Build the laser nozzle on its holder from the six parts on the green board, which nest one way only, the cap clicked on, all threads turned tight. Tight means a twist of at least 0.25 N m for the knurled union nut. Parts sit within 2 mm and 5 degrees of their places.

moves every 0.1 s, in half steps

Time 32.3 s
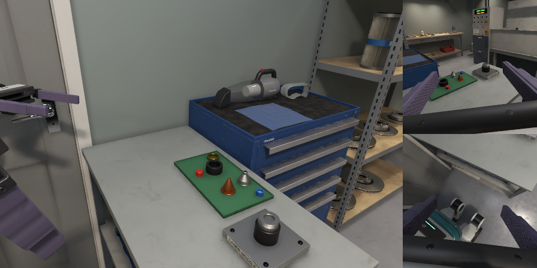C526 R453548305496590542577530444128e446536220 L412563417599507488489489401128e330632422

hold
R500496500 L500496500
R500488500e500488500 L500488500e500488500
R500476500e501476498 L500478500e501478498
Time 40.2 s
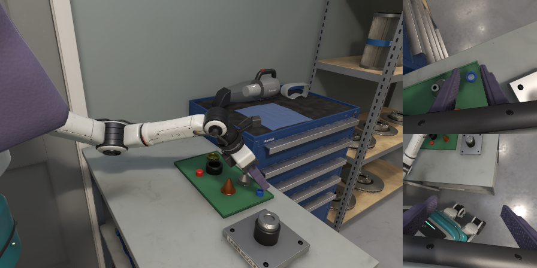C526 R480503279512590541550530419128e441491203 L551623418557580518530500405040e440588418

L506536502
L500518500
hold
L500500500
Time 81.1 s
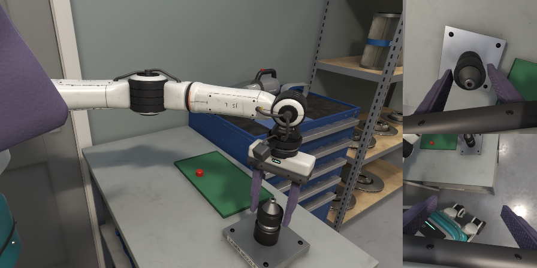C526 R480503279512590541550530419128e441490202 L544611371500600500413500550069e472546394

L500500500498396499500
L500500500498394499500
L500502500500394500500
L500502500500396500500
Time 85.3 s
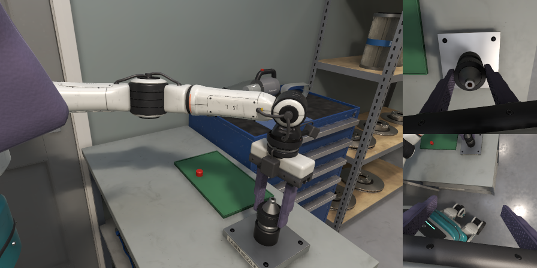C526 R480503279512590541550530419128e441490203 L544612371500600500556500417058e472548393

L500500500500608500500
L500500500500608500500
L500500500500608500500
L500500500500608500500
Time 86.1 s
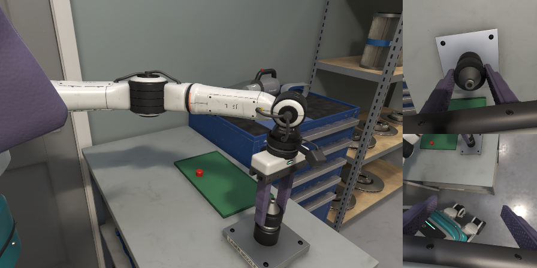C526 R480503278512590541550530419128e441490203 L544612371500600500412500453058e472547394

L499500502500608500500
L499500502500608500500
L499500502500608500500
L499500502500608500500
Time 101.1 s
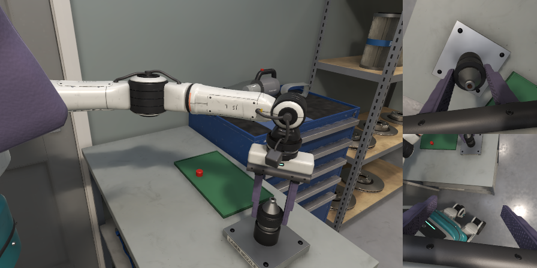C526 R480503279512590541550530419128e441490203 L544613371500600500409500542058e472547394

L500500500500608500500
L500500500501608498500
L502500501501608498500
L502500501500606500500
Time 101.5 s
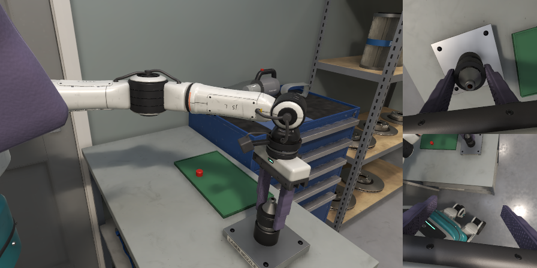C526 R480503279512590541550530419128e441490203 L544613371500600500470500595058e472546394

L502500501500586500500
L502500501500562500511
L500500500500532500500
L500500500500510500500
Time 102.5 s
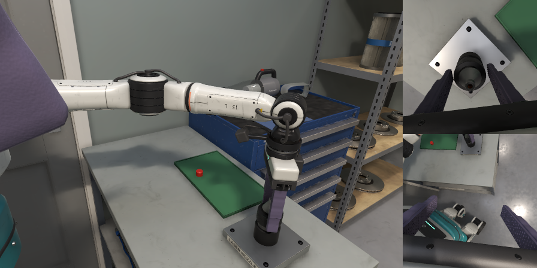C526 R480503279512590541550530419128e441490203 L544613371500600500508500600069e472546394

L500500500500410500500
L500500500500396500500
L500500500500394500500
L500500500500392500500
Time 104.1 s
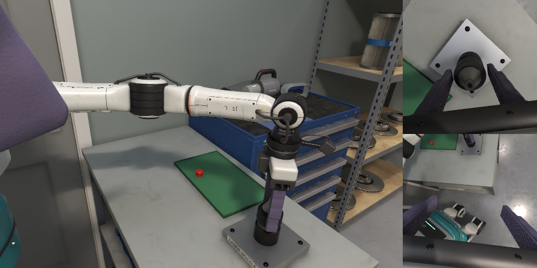C526 R480503279512590541550530419128e441490203 L544613371500600500498500400069e472548394

L500500500500394500500
L500500500500394500500
L500500500500394500500
L500500500500394500500
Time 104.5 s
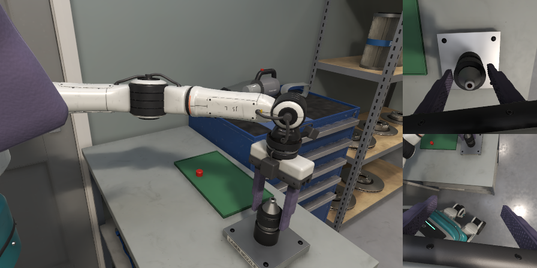C526 R480503279512590541550530419128e441490203 L544613371500600500564500423069e472549393

L500500500500394500500
L500500500500394500500
L500500500500394500500
L500500500500394500500
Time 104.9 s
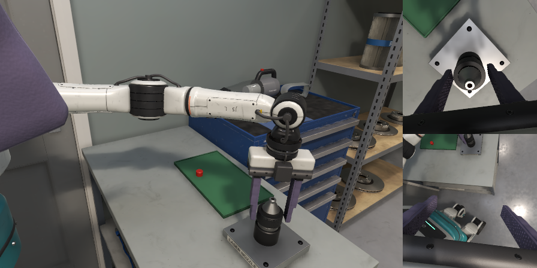C526 R480503279512590541550530419128e441490203 L544612371500600500600500504069e472549394

L500500500499394502500
L498500499499394502500
L498500499500402500500
L499500502500440500500
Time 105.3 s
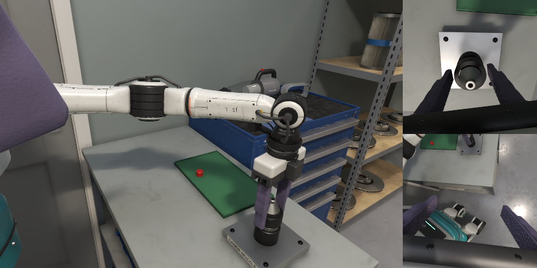C526 R480503279512590541550530419128e441490203 L544612371500600500567500574069e472550393

L502500501500480500500
L501500498
L500500500500500500479
hold
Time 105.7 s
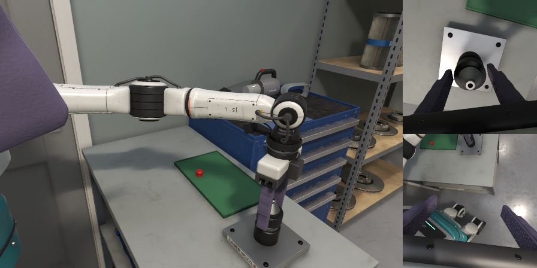C526 R480503279512590541550530419128e441490203 L544613371500600500560500580069e472550393

hold
hold
hold
hold
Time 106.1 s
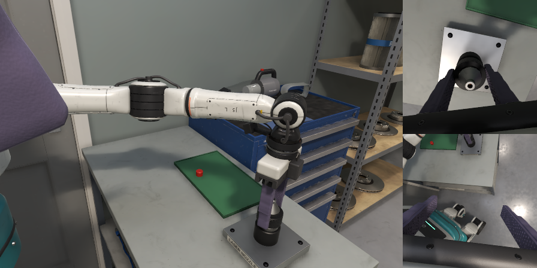C526 R480503279512590541550530419128e441490203 L544613371500600500560500580058e472550393

hold
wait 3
L500500500500546500500
L500500500500592500500
L500500500500608500500
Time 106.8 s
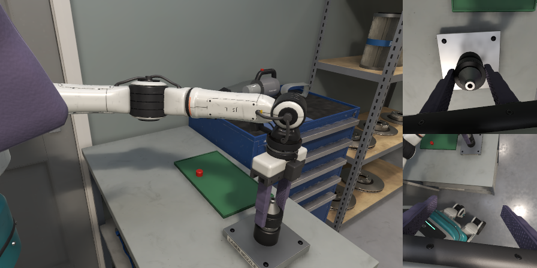C526 R480503279512590541550530419128e441490203 L544613371500600500578500563058e472549393

L500500500500608500500
L500500500500608500500
L500500500500608500500
L500500500500608500500
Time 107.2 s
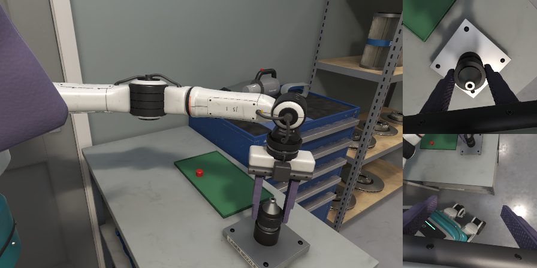C526 R480503279512590541550530419128e441490203 L544613371500600500597500475058e472549393

L500500500501608498500
L500500500500608500500
L500500500498608499500
L500500500498608499500
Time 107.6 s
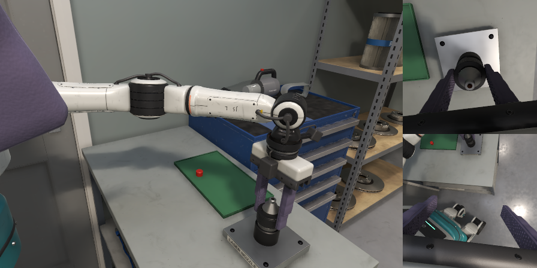C526 R480503279512590541550530419128e441490203 L544613371500600500555500417058e472548393

L500500500500608500500
L500500500500610500500
L500500500500610500500
L500500500500608500500
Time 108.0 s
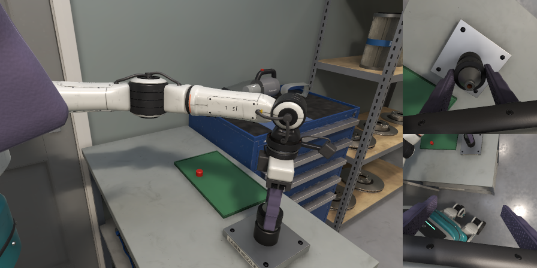C526 R480503279512590541550530419128e441490203 L544613371500600500465500406058e472548394

L500500500500604500500
L500500500500586500500
L500500500500564500500
L500500500500556500500
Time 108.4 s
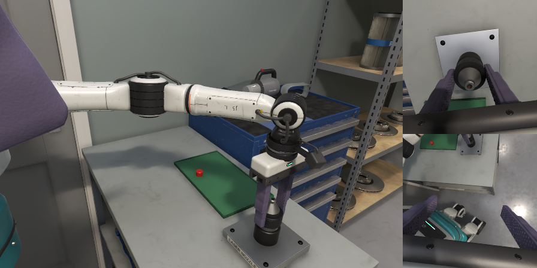C526 R480503279512590541550530419128e441490203 L544613371500600500416500446058e472547394

L500500500500556500500
L500500500500556500500
L500500500500554500500
L500500500500534500500
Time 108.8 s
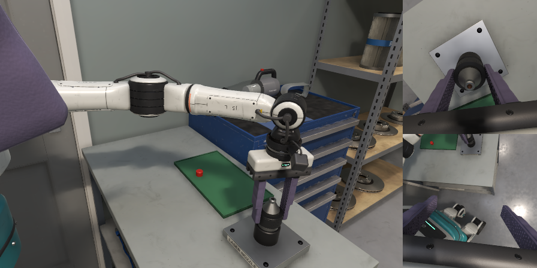C526 R480503279512590541550530419128e441490203 L544613371500600500401500484058e472547394

L500500500500514500500
L500500500
hold
L500500500500504500517
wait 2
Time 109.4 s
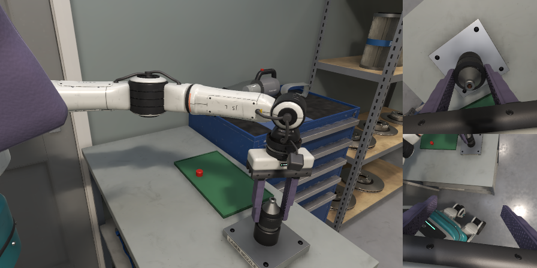C526 R480503279512590541550530419128e441490203 L544613371500600500401500488058e472547394

hold
hold
hold
L500500500500502500500
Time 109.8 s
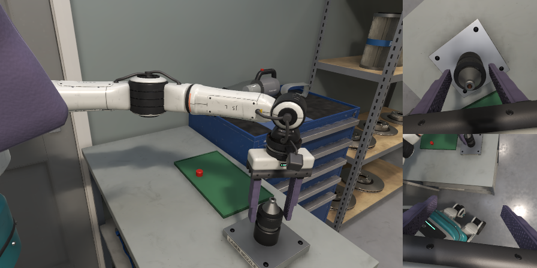C526 R480503279512590541550530419128e441490203 L544613371500600500401500489075e472547394

hold
hold
L500500500500460500500
L500500500500418500500
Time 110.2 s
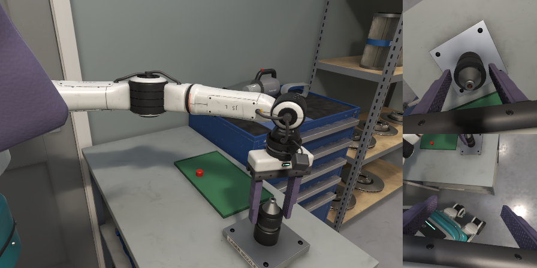C526 R480503279512590541550530419128e441490203 L544613371500600500405500469075e472547394

L500500500500406500500
L500500500500406500500
L500500500500406500500
L500500500500406500500
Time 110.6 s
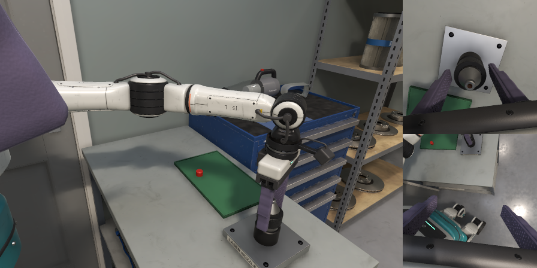C526 R480503279512590541550530419128e441490203 L544613371500600500450500413075e472547394

L500500500500404500500
L500496500500412500500
L500474500500446500500
L500446500
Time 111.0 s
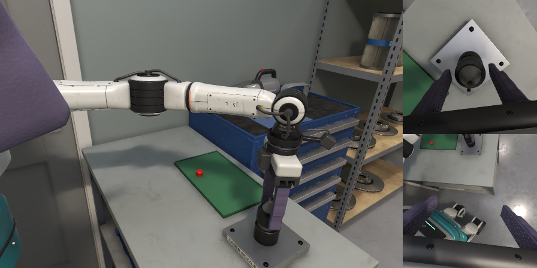C526 R480503279512590541550530419128e441490203 L544609371500600500499500400075e472546394

L497420501501494496500e499470508
L495408509502492492465
L479428537504488487500
L464462566506484483500
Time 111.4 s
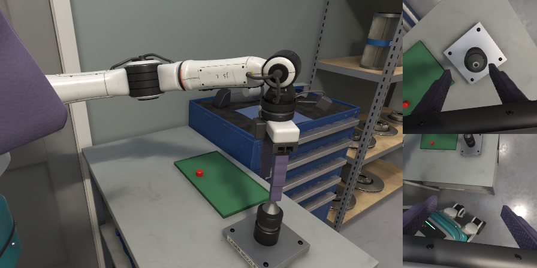C526 R480503278512590541550530419128e441490203 L541592377508600503507503400065e469540401

L454500582504482482500
L449526584504480482500
L449536584506480483500
L449536584506482483500
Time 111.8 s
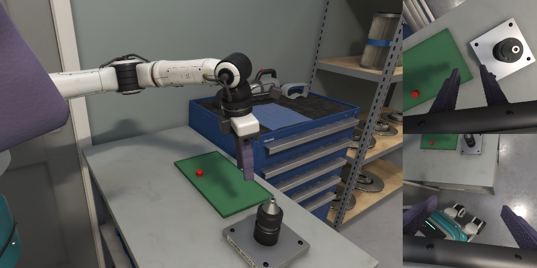C526 R480503279512590541550530419128e441491203 L530597395522597510523504403040e453544425

L449534584506482483500
L449534584506480483500
L451534585506480483500
L451534587506480483500
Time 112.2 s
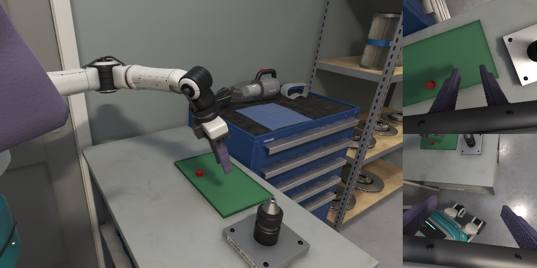C526 R480503279512590541550530419128e441491203 L520604412533593517536504407040e434548439

L449534586506482481500
L449534584506482481500
L449534584506480481500
L452532581506480483500
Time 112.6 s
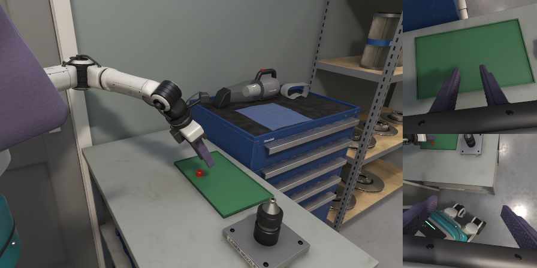C526 R480503279512590541550530419128e441490203 L507612433544585528551502414040e412549446

L461526563504486487500
L471518543503490490500
L486508523502494494500
L498502508
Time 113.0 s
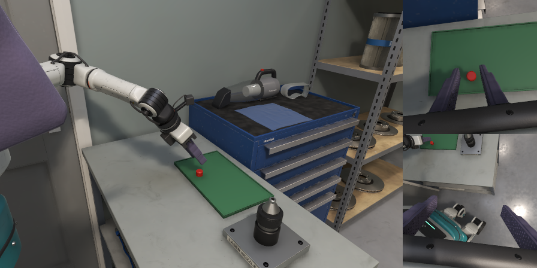C526 R480503279512590541550530419128e441490203 L502615441548582533557500418040e402547447

hold
hold
L503518503
L506538506
L508550507
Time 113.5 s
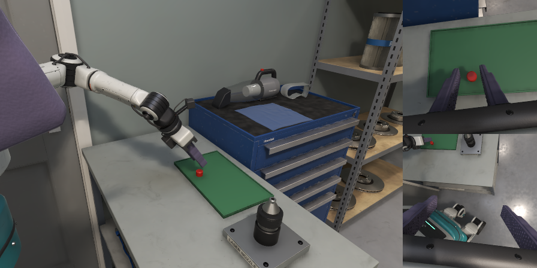C526 R480503279512590541550530419128e441490203 L503619442547582533557500418040e403548447

L509550505
L504540501
L500526500
L500512500
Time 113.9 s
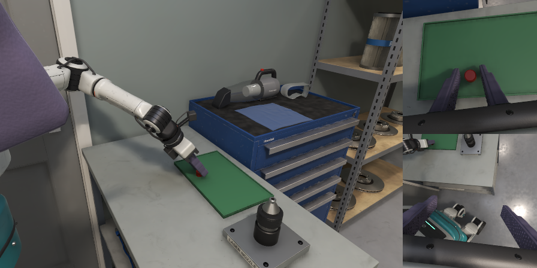C526 R480503279512590541550530419128e441490203 L504628443547582533557500418040e405550447

hold
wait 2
L500498500500500500473
hold
hold
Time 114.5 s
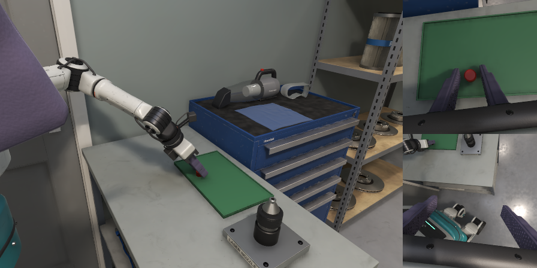C526 R480503279512590541550530419128e441490203 L504628443547582533557500418034e405550447

hold
hold
hold
L501486498500502500500
L504460495500504500500
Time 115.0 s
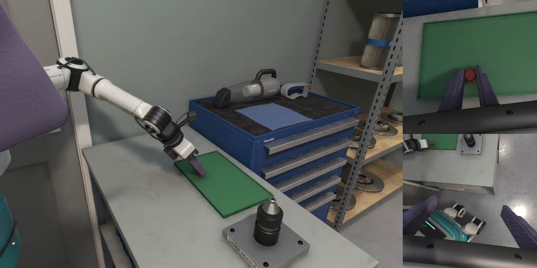C526 R480503279512590541550530419128e441490203 L504627443548582532556500417023e405550447

L513444473500510500500
L529448438500516500500
L541456414500520500500e546502494
L547460408500522500500
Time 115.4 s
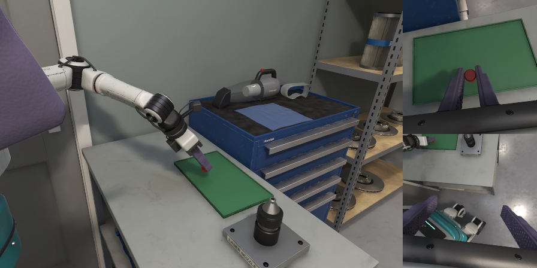C526 R480503279512591541550530419128e441490203 L510616431551582527547500412023e409549446

L546462405500524500500
L544464405500524500500
L543462407500524500500
L545462407500522500500
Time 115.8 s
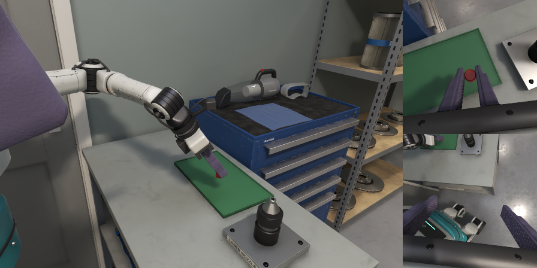C526 R480503279512591541550530419128e441490203 L520608410555582518530501405023e423551443

L546460405498522499500e565494475
L544460405498524499500
L543462407500524500500
L542462409500522500500
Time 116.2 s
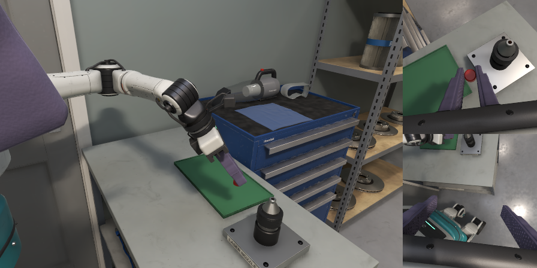C526 R480503279512591541550530419128e441490203 L528600392557582509515500401023e438550436

L539466420501520498500
L529474438501516498500
L517484461498510499500
L507494485
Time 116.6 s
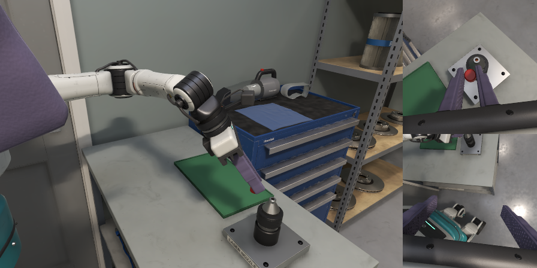C526 R480503279512590541550530419128e441490203 L536593375557582501501500400023e447549430

hold
L500500500
hold
L509502497
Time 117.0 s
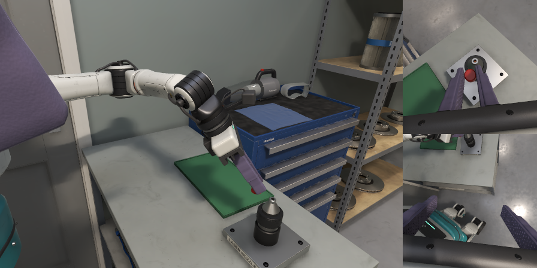C526 R480503279512590541550530419128e441490203 L537593375558582500501500400023e448549430

L526502492
L536504487
L538506485
L531508489
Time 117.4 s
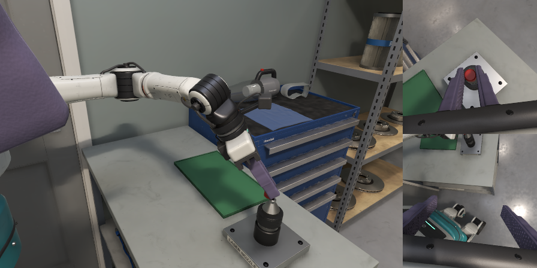C526 R480503279512590541550530419128e441490203 L544594372557582500501500400023e453549425

L516510495
L504512499
L500514500
L500512500
